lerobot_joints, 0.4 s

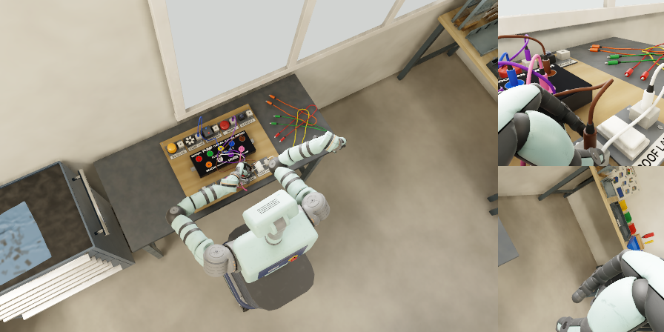R joints 68 4 65 133 -36 -122 8, 270 -520 1059, -25 -4 -97, 17 -99 0, 11, tips 13 23 104, 13 55 105, 5 37 62. L joints 68 29 -79 104 35 -45 118, 424 -133 876, -19 -66 -73, -95 31 -3, 8, tips 13 -25 104, 13 -55 105, 5 -37 59. Torso joints 243. Base. Camera -61 287 2694, 26 -22 -94, -47 -88 7
{"right_j1.pos": 68.4, "right_j2.pos": 4.5, "right_j3.pos": 65.3, "right_j4.pos": 132.6, "right_j5.pos": -36.1, "right_j6.pos": -121.7, "right_j7.pos": 8.3, "right_grip.pos": 13, "right_thumb_x.pos": 13.0, "right_thumb_y.pos": 22.7, "right_thumb_z.pos": 104.2, "right_index_x.pos": 13.1, "right_index_y.pos": 55.3, "right_index_z.pos": 104.9, "right_middle_x.pos": 5.5, "right_middle_y.pos": 36.5, "right_middle_z.pos": 62.2, "left_j1.pos": 67.6, "left_j2.pos": 29.5, "left_j3.pos": -78.7, "left_j4.pos": 104.2, "left_j5.pos": 35.1, "left_j6.pos": -45.0, "left_j7.pos": 118.4, "left_grip.pos": 10, "left_thumb_x.pos": 13.2, "left_thumb_y.pos": -25.3, "left_thumb_z.pos": 104.2, "left_index_x.pos": 12.8, "left_index_y.pos": -54.8, "left_index_z.pos": 105.4, "left_middle_x.pos": 5.1, "left_middle_y.pos": -36.8, "left_middle_z.pos": 59.4, "t1.pos": 243.1, "forward.pos": 0.0, "left.pos": 0.0, "turn_left.pos": 0.0}

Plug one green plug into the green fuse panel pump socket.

{"right_j1.pos": 68.4, "right_j2.pos": 4.5, "right_j3.pos": 65.4, "right_j4.pos": 132.5, "right_j5.pos": -36.1, "right_j6.pos": -121.7, "right_j7.pos": 8.3, "right_grip.pos": 13, "right_thumb_x.pos": 12.7, "right_thumb_y.pos": 22.9, "right_thumb_z.pos": 104.0, "right_index_x.pos": 12.6, "right_index_y.pos": 55.9, "right_index_z.pos": 104.7, "right_middle_x.pos": 5.5, "right_middle_y.pos": 36.6, "right_middle_z.pos": 62.2, "left_j1.pos": 68.1, "left_j2.pos": 30.2, "left_j3.pos": -78.6, "left_j4.pos": 104.9, "left_j5.pos": 35.9, "left_j6.pos": -45.0, "left_j7.pos": 118.4, "left_grip.pos": 14, "left_thumb_x.pos": 12.8, "left_thumb_y.pos": -22.4, "left_thumb_z.pos": 104.1, "left_index_x.pos": 12.7, "left_index_y.pos": -56.3, "left_index_z.pos": 105.1, "left_middle_x.pos": 5.1, "left_middle_y.pos": -36.8, "left_middle_z.pos": 61.2, "t1.pos": 243.2, "forward.pos": 0.0, "left.pos": 0.2, "turn_left.pos": 0.0}
